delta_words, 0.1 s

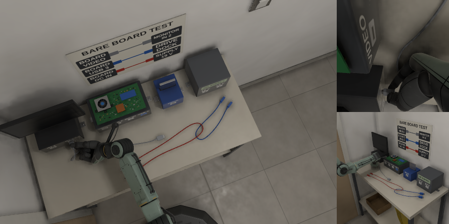R -409 1370 212, -98 2 18, -2 97 -25, 0, tips 16 47 148, 22 68 151, 8 54 75, -14 52 68. Camera 1418, 0 97 26, 100 0 0

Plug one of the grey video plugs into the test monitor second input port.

R left 6 up 6 away 10 tipnear 1t507530487i506467484m500500500r500500500
